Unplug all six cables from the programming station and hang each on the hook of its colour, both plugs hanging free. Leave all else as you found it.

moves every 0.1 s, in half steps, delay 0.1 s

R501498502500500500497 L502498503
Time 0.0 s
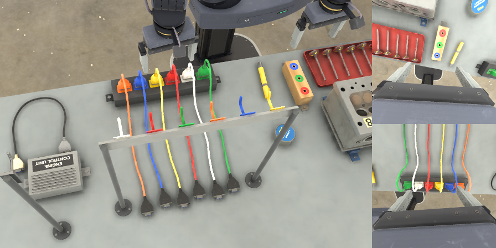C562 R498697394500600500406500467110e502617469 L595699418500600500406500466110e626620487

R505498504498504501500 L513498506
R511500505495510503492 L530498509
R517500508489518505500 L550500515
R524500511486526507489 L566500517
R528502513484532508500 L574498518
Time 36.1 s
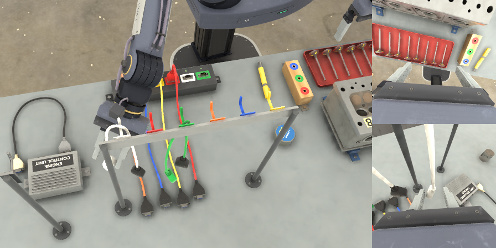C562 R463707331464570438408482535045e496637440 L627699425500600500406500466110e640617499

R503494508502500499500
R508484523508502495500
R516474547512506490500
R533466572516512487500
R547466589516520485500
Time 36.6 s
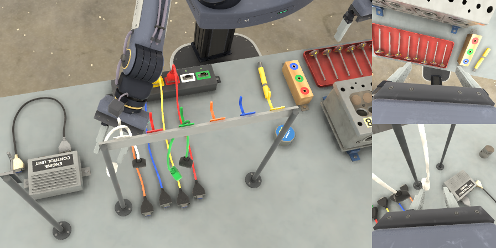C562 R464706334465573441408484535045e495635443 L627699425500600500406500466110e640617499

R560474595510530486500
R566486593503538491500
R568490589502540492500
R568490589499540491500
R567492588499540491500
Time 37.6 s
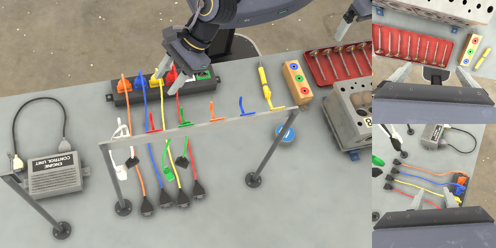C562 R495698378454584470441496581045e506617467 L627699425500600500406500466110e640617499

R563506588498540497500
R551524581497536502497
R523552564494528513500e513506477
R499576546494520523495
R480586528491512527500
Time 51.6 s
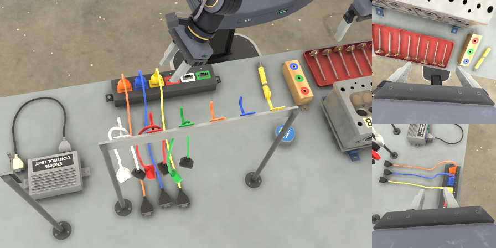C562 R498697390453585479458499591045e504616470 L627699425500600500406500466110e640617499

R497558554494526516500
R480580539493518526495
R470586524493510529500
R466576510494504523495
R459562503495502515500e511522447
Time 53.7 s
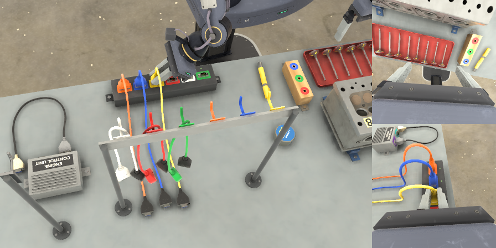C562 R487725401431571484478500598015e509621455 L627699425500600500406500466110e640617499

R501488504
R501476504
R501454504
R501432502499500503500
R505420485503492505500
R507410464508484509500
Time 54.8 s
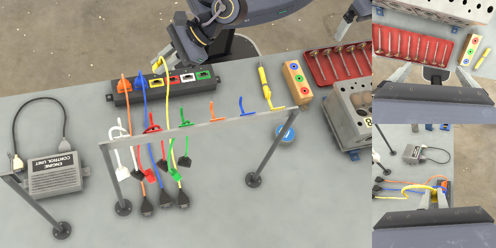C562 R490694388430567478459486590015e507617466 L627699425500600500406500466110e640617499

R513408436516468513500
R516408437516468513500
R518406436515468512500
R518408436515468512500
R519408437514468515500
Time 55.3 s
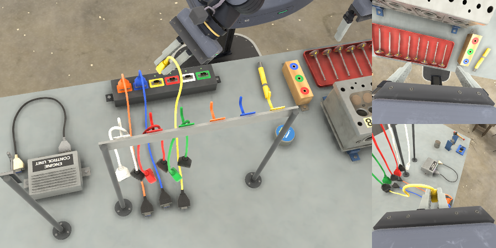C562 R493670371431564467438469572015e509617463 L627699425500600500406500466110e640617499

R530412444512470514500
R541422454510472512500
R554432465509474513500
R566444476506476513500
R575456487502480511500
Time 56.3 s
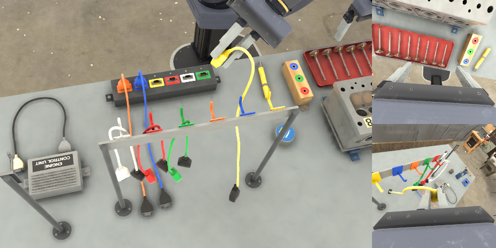C562 R522641355436556448424448538015e522620453 L627699425500600500406500466110e640617499

R561486505499490506500
R545488506499494503500
R524492503498496501500
hold
hold
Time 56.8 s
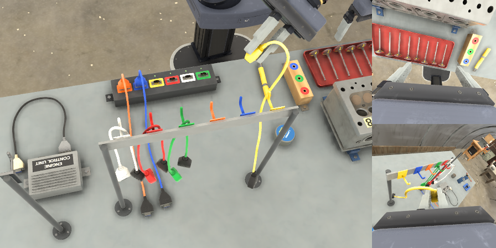C562 R535638355437553443423446534015e528621453 L627699425500600500406500466110e640617499

hold
hold
hold
hold
R498498501
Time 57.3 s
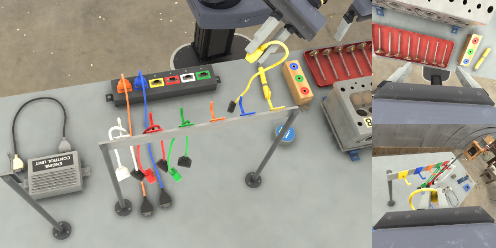C562 R535638355437553443423446534015e528621453 L627699425500600500406500466110e640617499

hold
hold
hold
hold
hold
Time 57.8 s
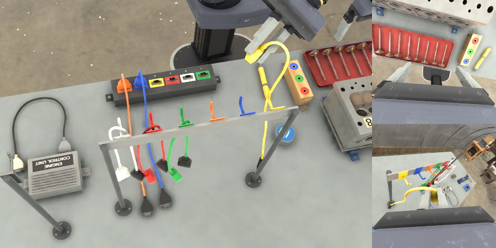C562 R535638355437553443423446534015e528621453 L627699425500600500406500466110e640617499

hold
hold
hold
hold
hold
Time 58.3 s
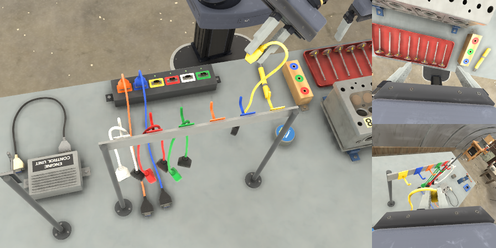C562 R535638355437553443423446534015e528621453 L627699425500600500406500466110e640617499

hold
R501498483499496503500
R503498460499492503500
R503498438499490503500
R502496430498488504500
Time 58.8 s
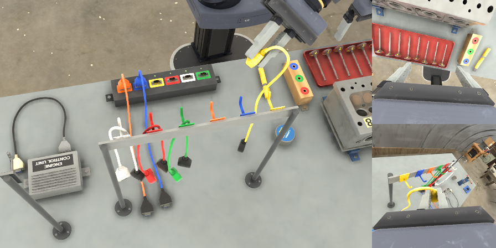C562 R535638353438552441423445532015e529622450 L627699425500600500406500466110e640617499

R490496430499486506500
R474496438501486504500
R446498459504488499500e474518474
R425498480506492498500
R416498503506494498500
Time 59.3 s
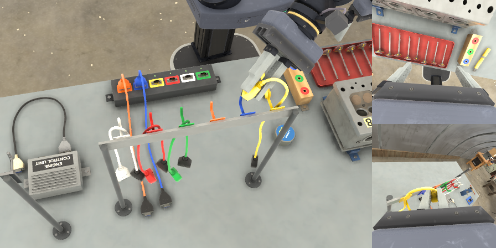C562 R530638334444552436421442522015e531629441 L627699425500600500406500466110e640617499

R421502521508494497500
R438506548506494498500
R456514567503494498500
R476544566500498493500
R494576545500502488500
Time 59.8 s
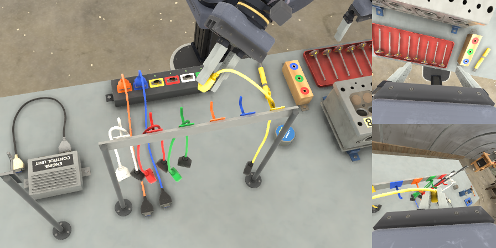C562 R512640342448556435420443515015e515622452 L627699425500600500406500466110e640617499

R508600523500502486500
R514606510501504483500
R519608507500506481500
R525608505498506482500
R531606504498506482500
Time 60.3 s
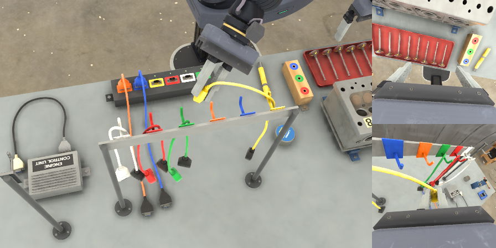C562 R513662348453561436414452517015e510620457 L627699425500600500406500466110e640617499

R536604500497510481500e509516466
R542602499496512479500
R547600498495512477500
R547596498493512478500
R542584499495512482500
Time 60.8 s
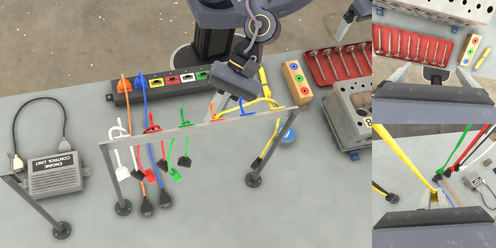C562 R522689347459566437409469526015e514624449 L627699425500600500406500466110e640617499

R533564500497508485500
R523544502498506489500
R511522502
hold
hold
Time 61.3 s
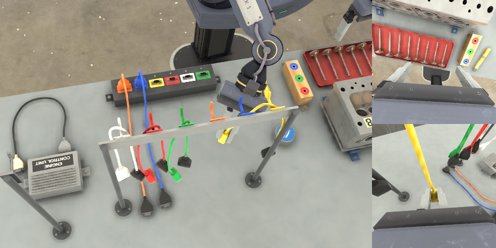C562 R531708346463569438408482535015e519628442 L627699425500600500406500466110e640617499

hold
hold
hold
hold
hold
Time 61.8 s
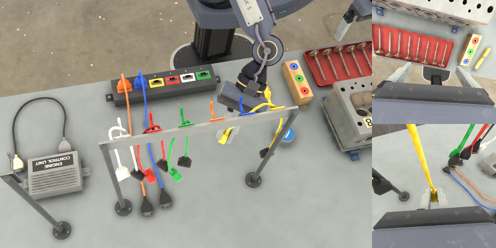C562 R531708346463569438408482535015e519628442 L627699425500600500406500466110e640617499

hold
hold
hold
hold
hold
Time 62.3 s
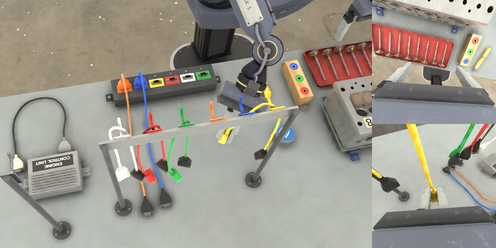C562 R531708346463569438408482535015e519628442 L627699425500600500406500466110e640617499

hold
R499498503499500498530
hold
R499498503500500500500
hold
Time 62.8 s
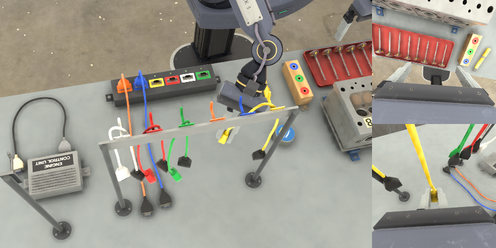C562 R531708346464569438408483535022e518628442 L627699425500600500406500466110e640617499

hold
hold
R502494511503500498500
R508484526508502495500
R506476549514506488500
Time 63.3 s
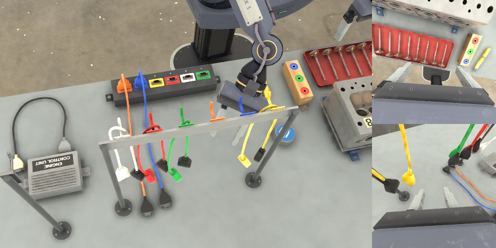C562 R531707347464570439408483535045e518628443 L627699425500600500406500466110e640617499

R500474569517514486500
R482484574515524486500
R461500569508532487500
R444514561503536491500
R439518559500538493500
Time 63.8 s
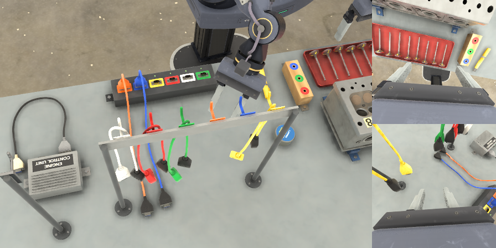C562 R528704362464580452412489547045e513622451 L627699425500600500406500466110e640617499

R439518557500538493500
R440518558500540493500
R440518558499540491500
R444518556499538491500
R441520556500538493500
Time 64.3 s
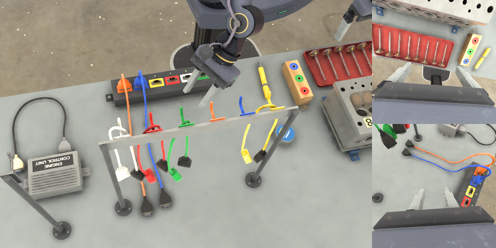C562 R513709377456583466433495574045e509620458 L627699425500600500406500466110e640617499

R442520557500538493500
R440520558498538494500
R439518559498538497500
R441520553497534502497
R444518546494528513500
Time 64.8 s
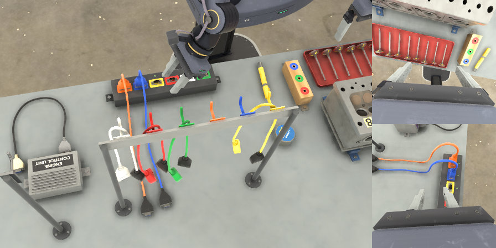C562 R497714392452585481462499593045e505618463 L627699425500600500406500466110e640617499

R450518537493520522495e498506489
R457514526493512529500
R459516515493506526496
R454524504494502520500
R454528499498502511497
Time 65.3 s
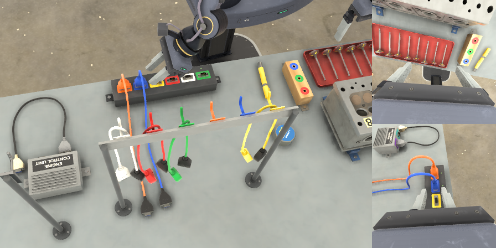C562 R484719400435574485478500598036e506619460 L627699425500600500406500466110e640617499

R462526496
R473518496
R487506499
hold
hold
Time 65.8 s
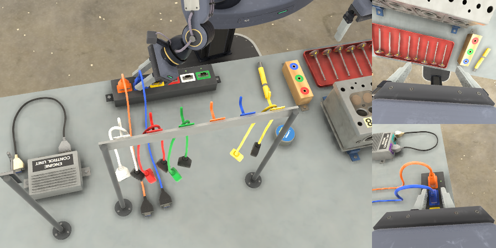C562 R475725399431571486479500598033e506622455 L627699425500600500406500466110e640617499

R501498502498498501467
hold
R501498502500500500500
hold
hold
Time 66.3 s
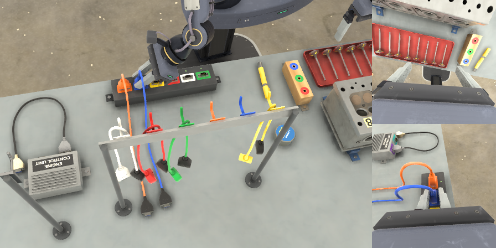C562 R475725398431571484478500598016e506622455 L627699425500600500406500466110e640617499

hold
hold
hold
hold
hold
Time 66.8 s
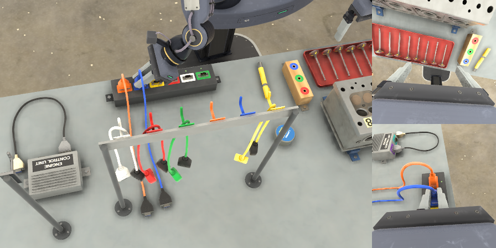C562 R475725398431571485479500598015e506622455 L627699425500600500406500466110e640617499

hold
hold
hold
hold
hold
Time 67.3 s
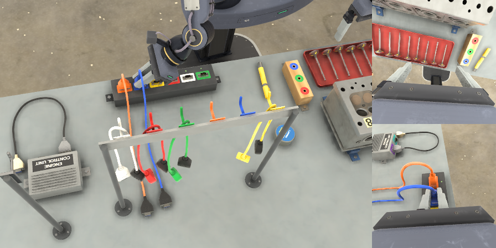C562 R475725398431571485479500598015e506622455 L627699425500600500406500466110e640617499

hold
R501488504
R501476504
R501454504
R503432501499500503500
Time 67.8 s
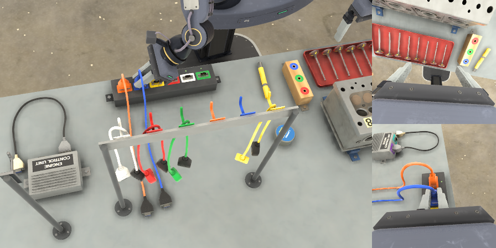C562 R475725398432571485478500598015e505622456 L627699425500600500406500466110e640617499

R506420487503492505500
R507410467509484506500
R510406450513476508500
R514406441515472512500
R513408436516470513500
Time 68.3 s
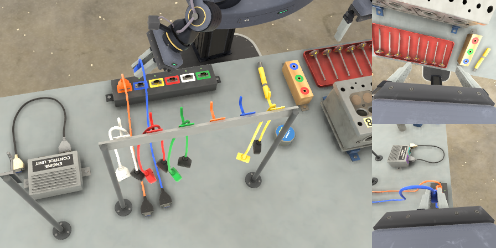C562 R477704392430569481468494595015e504617466 L627699425500600500406500466110e640617499

R513408436515468512500
R513406436515468512500
R514408438513468513500
R515406435516468513500
R514408438516470513500
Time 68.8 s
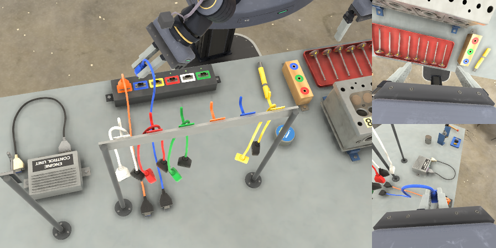C562 R480680375430565471445476580015e505617465 L627699425500600500406500466110e640617499

R514410438515470512500
R519406437515468512500
R529414443513468513500
R540422452512470514500
R554432465507474514500
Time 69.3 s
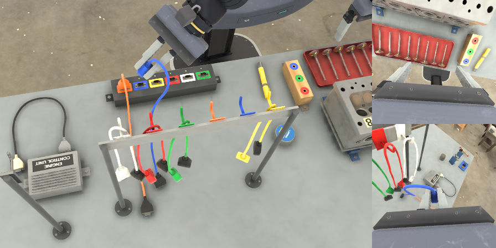C562 R485656358433563461429460558015e509620458 L627699425500600500406500466110e640617499

R563442475505478511500
R568456487502482511500
R570468494501484509500
R570476502498486508500
R570480504497490507500
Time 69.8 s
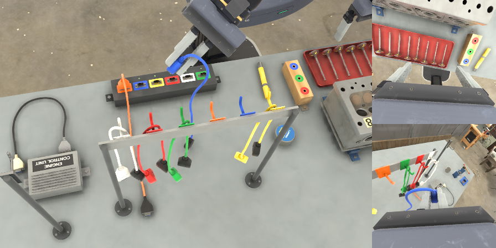C562 R499644352435559452424450542015e515621454 L627699425500600500406500466110e640617499

R568482505497490507500
R568484505497490507500
R557486506498492504500
R544490505499494503500
R524492503499496503500
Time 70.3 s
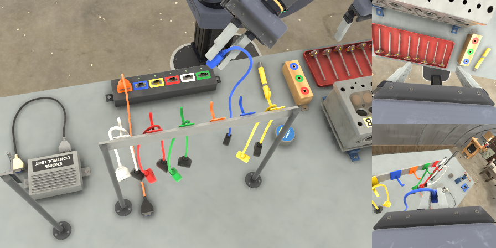C562 R518639352437554444423446535015e521620454 L627699425500600500406500466110e640617499

hold
hold
hold
hold
hold
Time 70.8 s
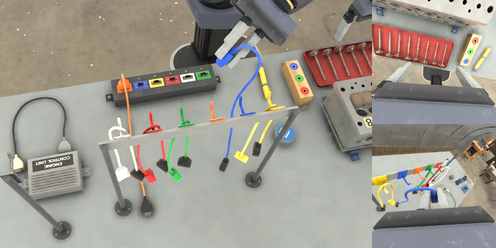C562 R522638352437553443423445534015e522620454 L627699425500600500406500466110e640617499

hold
hold
hold
hold
hold
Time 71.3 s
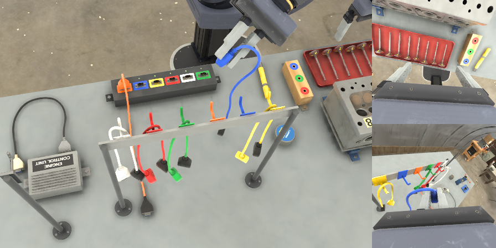C562 R521638352437553443423445534015e522620454 L627699425500600500406500466110e640617499

hold
R500498500
R502498482498496501500
R503498460498492501500
R504498440499488503500
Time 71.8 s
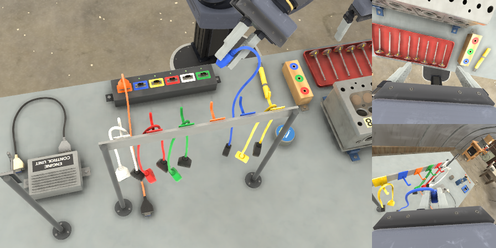C562 R522638351438553442423445533015e522620453 L627699425500600500406500466110e640617499

R502496430499486506500e516534449
R489496428499486506500
R471496438499486503500
R448496460500488500500
R427496481503490501500
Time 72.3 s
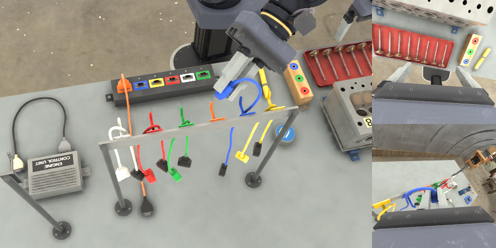C562 R519638333443551436422443524015e525628442 L627699425500600500406500466110e640617499

R419498501504490499500
R421500518504492499500
R435504547503494498500
R456514567502496496500
R478542565503498493500
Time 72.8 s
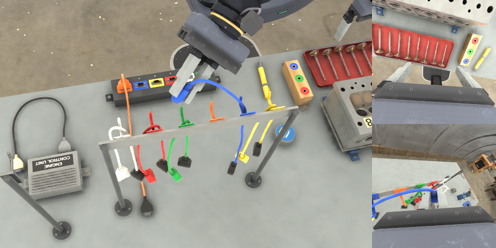C562 R500639334448554433420442516015e513624448 L627699425500600500406500466110e640617499

R493576548502500489500
R506600524502504484500
R515608512501506483500
R520610506501506483500
R525608505498506482500
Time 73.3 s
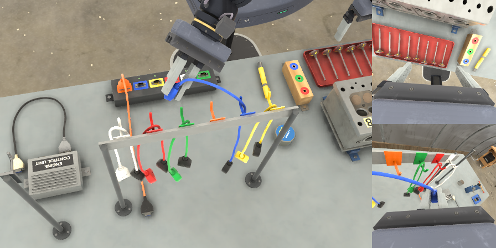C562 R499659344453559434415451517015e506620459 L627699425500600500406500466110e640617499

R531608504497508481500
R537602502497510481500e505516468
R543602500497512478500
R545602499497512478500
R547594498496512479500
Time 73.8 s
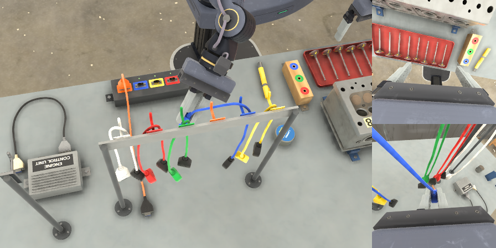C562 R507687344459565437409467525015e508623452 L627699425500600500406500466110e640617499

R542584499495512482500
R532564501497510485500
R523542502498506489500
R513520501
R506508501
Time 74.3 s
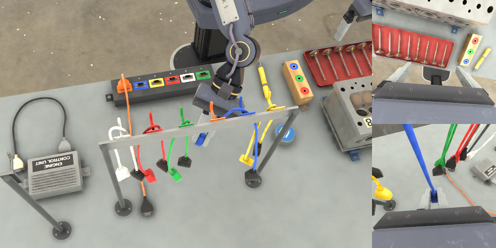C562 R517706343463569438408482535015e513628444 L627699425500600500406500466110e640617499

hold
R499498503
hold
hold
hold
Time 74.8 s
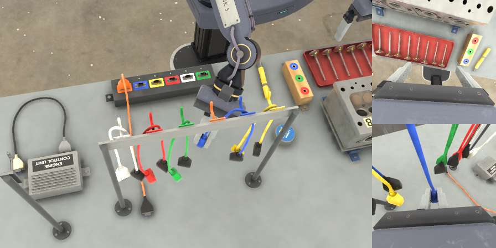C562 R517708343463569438408482535015e513628443 L627699425500600500406500466110e640617499

hold
hold
hold
hold
hold
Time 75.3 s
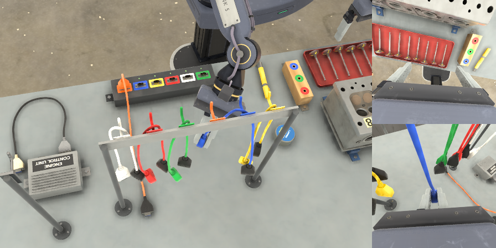C562 R517708343463569438408482535015e513628443 L627699425500600500406500466110e640617499

R499498503499500498530
hold
R499498503500500500500
hold
hold
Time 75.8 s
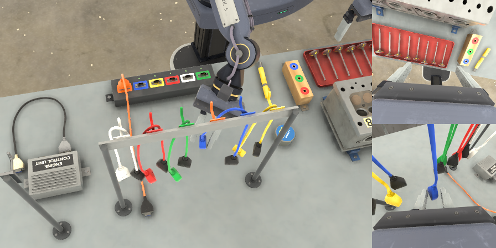C562 R517708343464569438408483535039e513628443 L627699425500600500406500466110e640617499

hold
hold
R503492512503500498500
R509482528510502493500
R507476551514508488500
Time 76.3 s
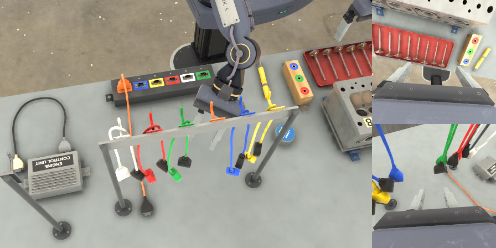C562 R517707344464570439408483535045e513628444 L627699425500600500406500466110e640617499

R498474570517514486500
R481484577515524486500
R461500569508532487500
R447514561503538491500
R443520559500538493500
